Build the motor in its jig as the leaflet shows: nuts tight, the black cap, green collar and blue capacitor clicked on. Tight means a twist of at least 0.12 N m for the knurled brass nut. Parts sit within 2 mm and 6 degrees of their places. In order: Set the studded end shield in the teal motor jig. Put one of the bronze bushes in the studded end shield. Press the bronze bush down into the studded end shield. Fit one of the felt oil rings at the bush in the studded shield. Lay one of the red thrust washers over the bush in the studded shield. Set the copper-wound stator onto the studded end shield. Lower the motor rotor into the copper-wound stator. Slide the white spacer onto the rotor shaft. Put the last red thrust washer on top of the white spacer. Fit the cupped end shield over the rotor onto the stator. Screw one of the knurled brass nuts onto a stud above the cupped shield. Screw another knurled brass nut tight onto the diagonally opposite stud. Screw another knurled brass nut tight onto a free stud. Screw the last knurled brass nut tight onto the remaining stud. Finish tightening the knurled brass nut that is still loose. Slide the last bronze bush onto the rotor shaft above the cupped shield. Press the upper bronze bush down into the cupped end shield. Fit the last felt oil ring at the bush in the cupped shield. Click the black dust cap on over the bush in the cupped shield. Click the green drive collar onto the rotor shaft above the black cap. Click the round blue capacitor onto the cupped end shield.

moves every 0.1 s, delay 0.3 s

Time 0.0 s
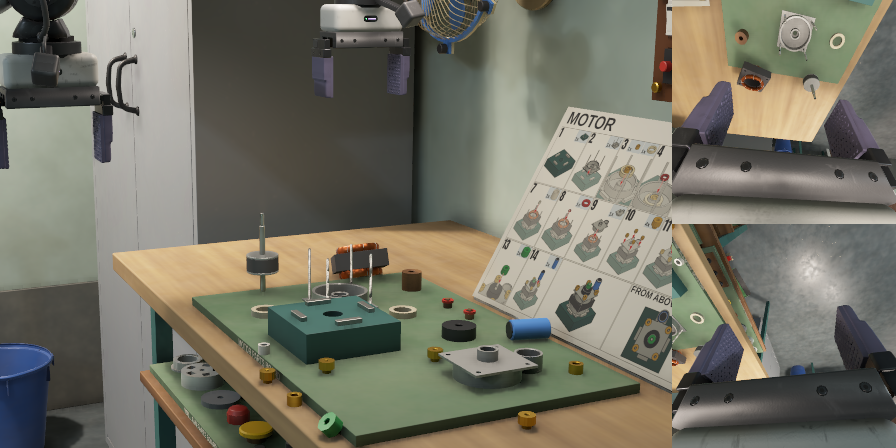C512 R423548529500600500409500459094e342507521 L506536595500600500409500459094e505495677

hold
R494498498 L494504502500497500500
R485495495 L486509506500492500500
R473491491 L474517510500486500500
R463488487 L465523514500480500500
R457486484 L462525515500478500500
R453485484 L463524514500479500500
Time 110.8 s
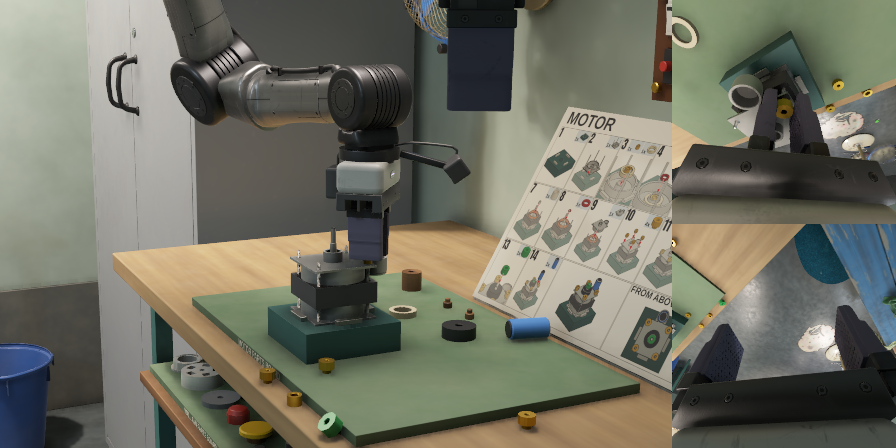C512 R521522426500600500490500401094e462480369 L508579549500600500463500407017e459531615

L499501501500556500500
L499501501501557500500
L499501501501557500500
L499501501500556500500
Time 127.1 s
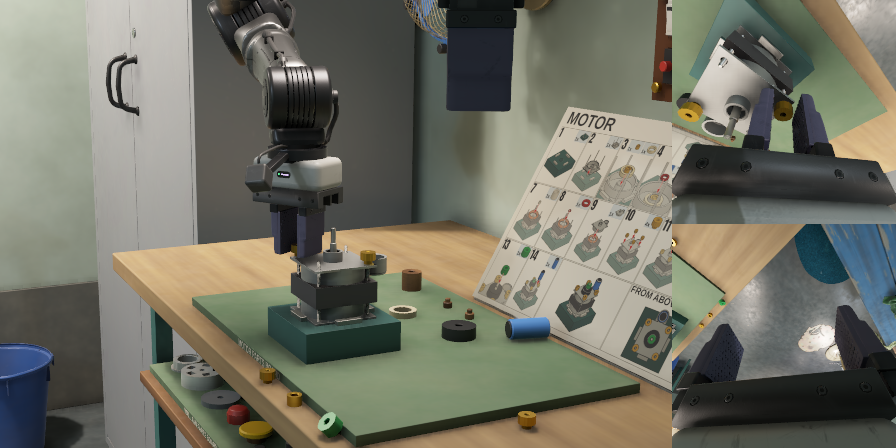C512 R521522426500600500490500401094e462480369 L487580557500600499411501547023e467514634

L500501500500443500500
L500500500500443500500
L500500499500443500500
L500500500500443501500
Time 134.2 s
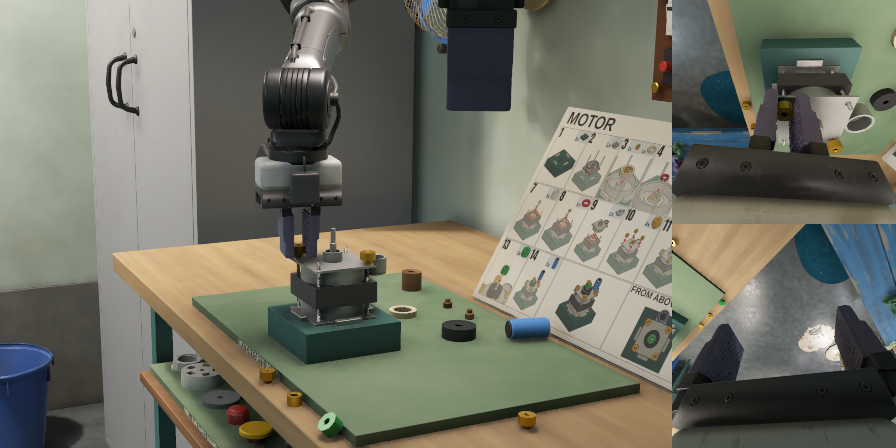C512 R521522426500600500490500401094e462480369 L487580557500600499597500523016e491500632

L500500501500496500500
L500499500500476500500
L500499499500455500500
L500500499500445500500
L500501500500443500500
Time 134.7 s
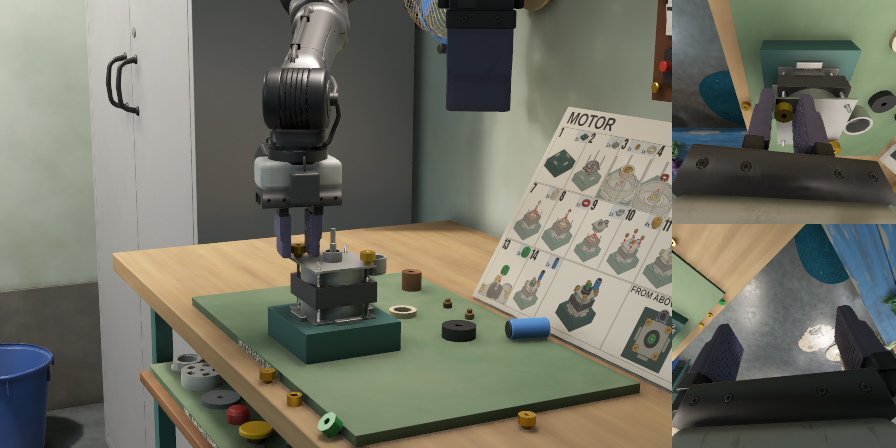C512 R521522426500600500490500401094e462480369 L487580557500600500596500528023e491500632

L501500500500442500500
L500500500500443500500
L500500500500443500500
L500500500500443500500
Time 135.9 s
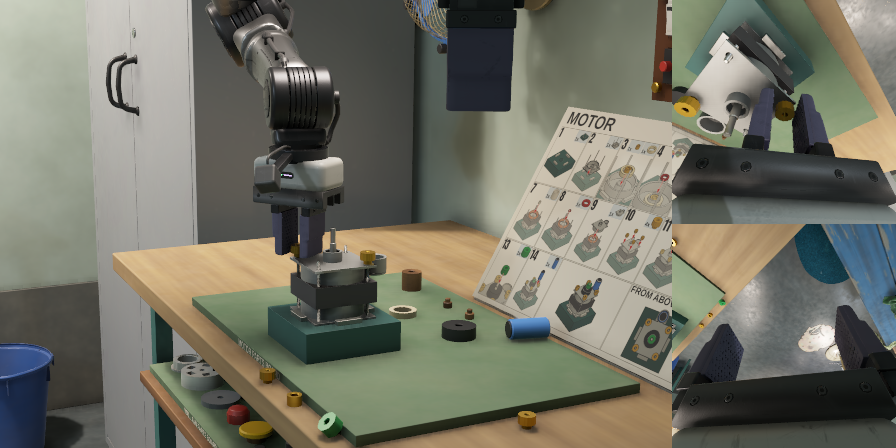C512 R521522426500600500490500401094e462480369 L487580557500600499408500538023e467514634

L500500500500443500500
L500500500500443501500
L500500499500443500500
L500500500500443500500
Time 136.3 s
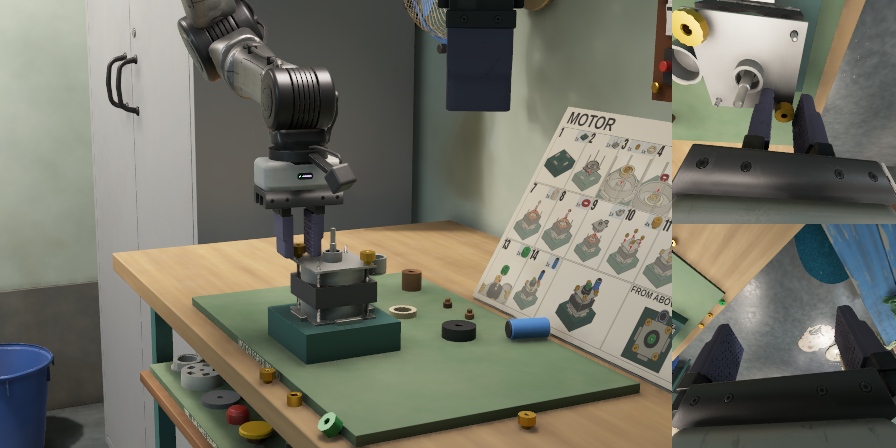C512 R521522426500600500490500401094e462480369 L487580557500600499410500457023e457519632

L499500500500443500500
L500500500500443501500
L500500500500443500500e469515477
L500500500500443500500
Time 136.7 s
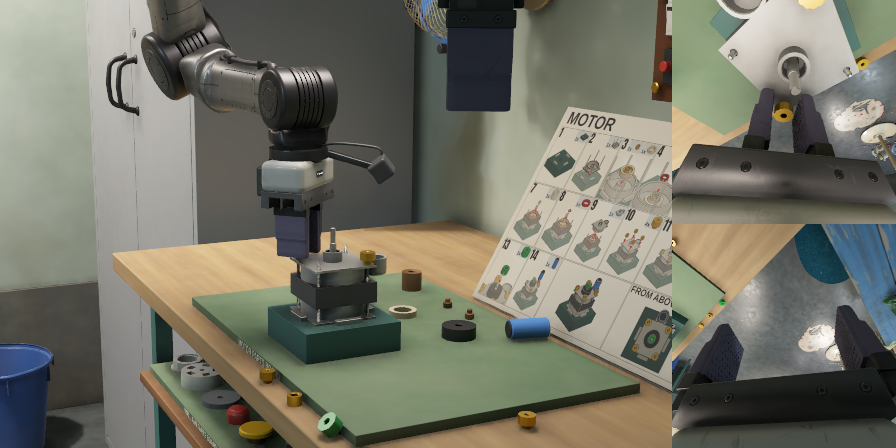C512 R521522426500600500490500401094e462480369 L487580557500600499481499402023e442527625

L500500500500443500500
L500500499500443501500
L500500499501443500500
L500500500501443500500e469511454
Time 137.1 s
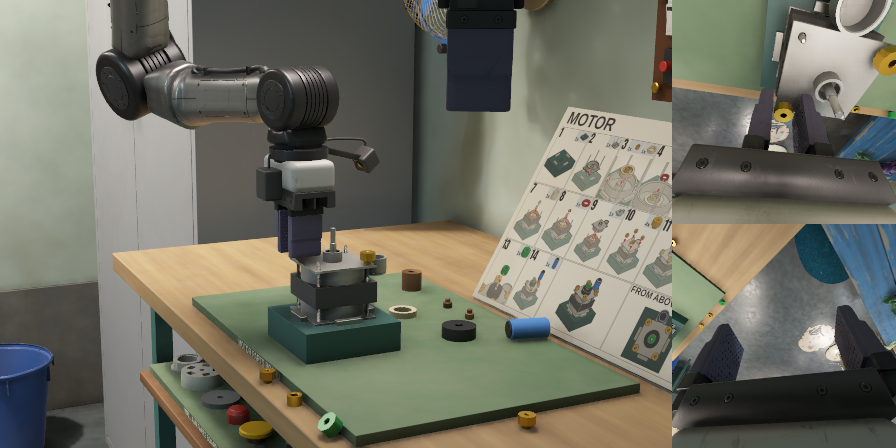C512 R521522426500600500490500401094e462480369 L487580557500600499552499414023e432532618

L500500500500443500500
L501500500500444500500
L500500499500444500500e478505443
L500500499500447500500
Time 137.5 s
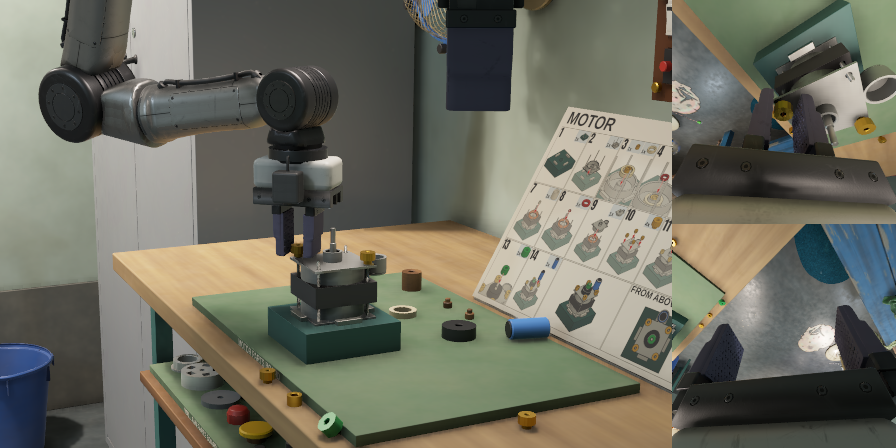C512 R521522426500600500490500401094e462480369 L487580557500600499598500482023e417537600

L500500500501466500500
L501500500501488500500
hold
hold
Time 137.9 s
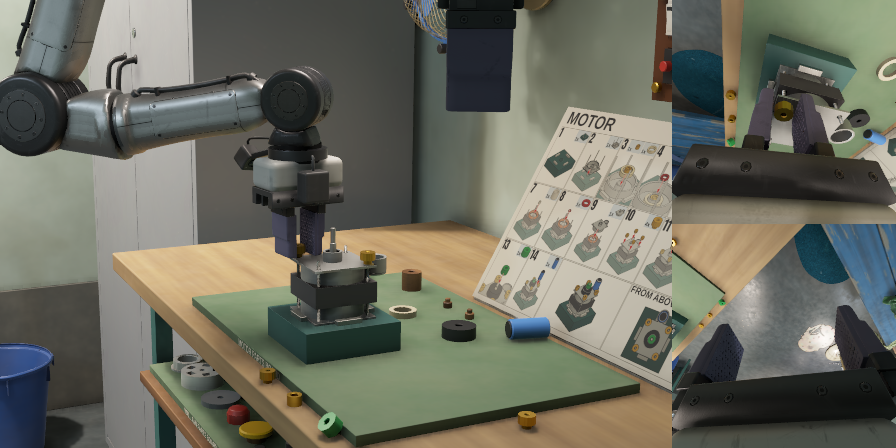C512 R521522426500600500490500401094e462480369 L487580557500600499581501558023e407539573

L500500499500501500486
hold
hold
L500500500500504500500
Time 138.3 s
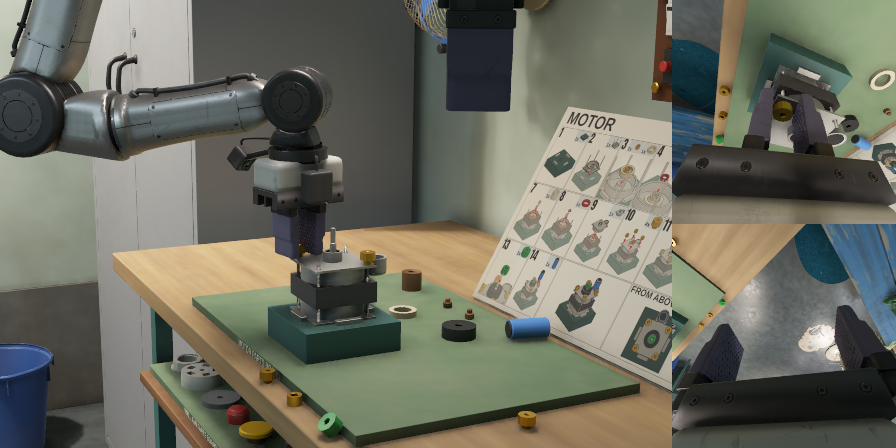C512 R521522426500600500490500401094e462480369 L487580557500600500581500559023e407539572

L501500500500523499500e506500528
L501500500500544499500
L501500501500556500500
L501500501500558500500e525493559
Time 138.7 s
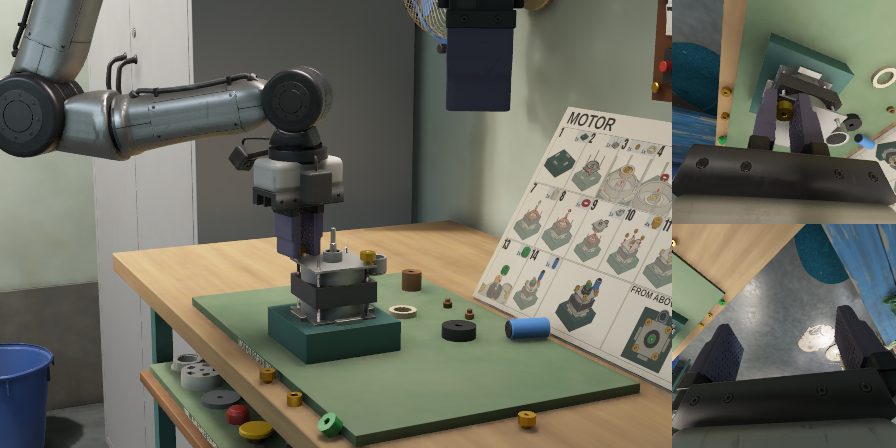C512 R521522426500600500490500401094e462480369 L487580557500600500584500554017e407540573

L501500500500558499500
L501500500500558499500
L501500500500558500500e535488547
L501500500500557500500
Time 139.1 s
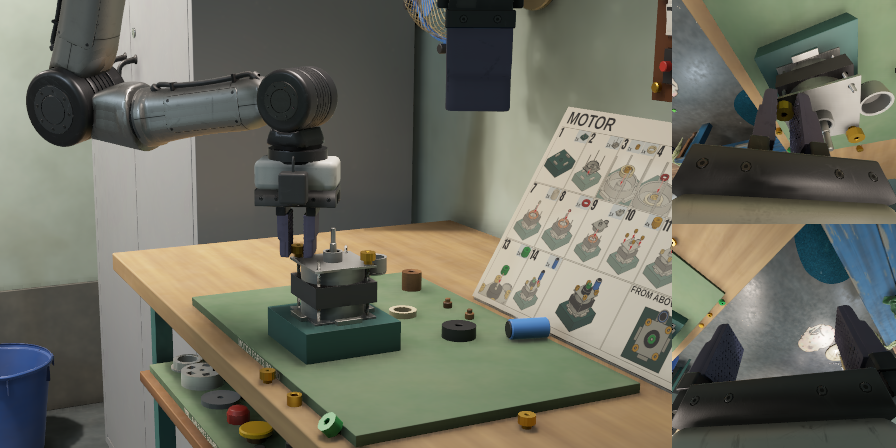C512 R521522426500600500490500401094e462480369 L487580557500600500598500479017e415538595

L501500500500557499500
L501500500500558499500
L501500500500558500500
L501500499500558500500
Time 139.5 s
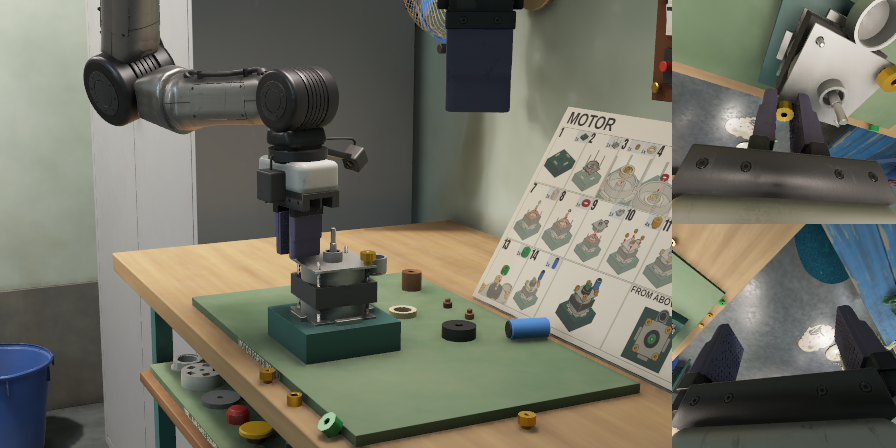C512 R521522426500600500490500401094e462480369 L487580557500600500541500409017e432532618

L501500499500558500500
L501500499500558499500
L501500499500557499500
L500500499500557500500
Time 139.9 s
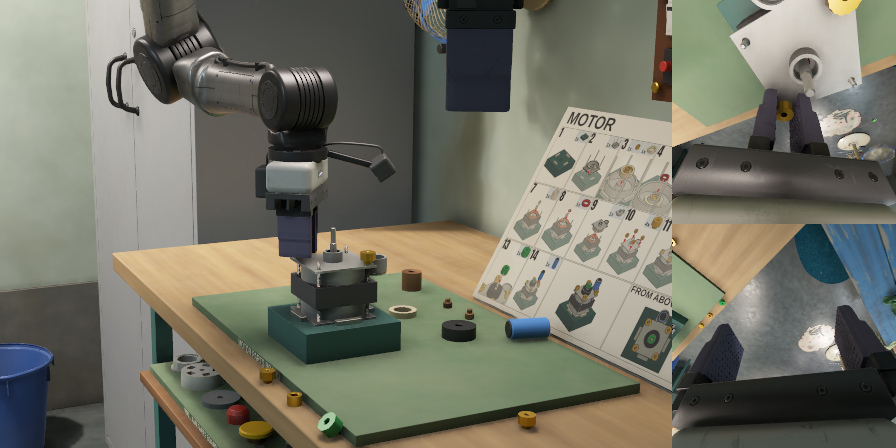C512 R521522426500600500490500401094e462480369 L487580557500600500459500409017e446525628

L500500499500557500500
L500500499500557500500
L500500499500557500500
L500500499500558499500
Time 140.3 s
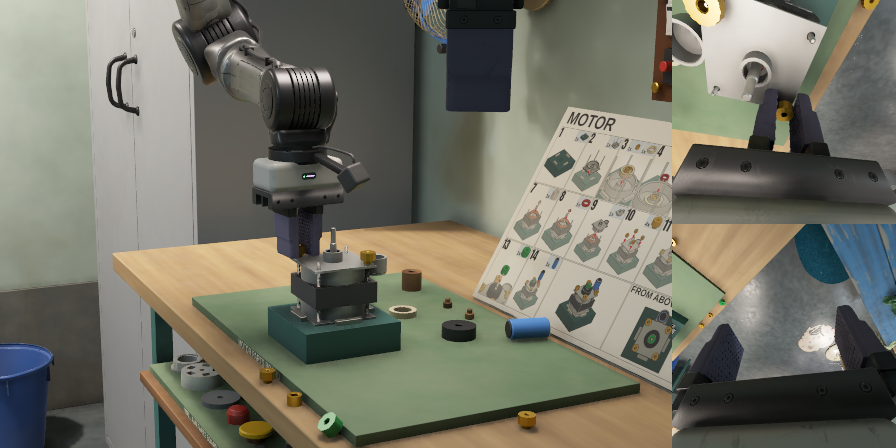C512 R521522426500600500490500401094e462480369 L487580557500600500405500469017e458519632

L500500499500558499500
L500500499500557500500
L500500499500557500500
L500500499500557500500
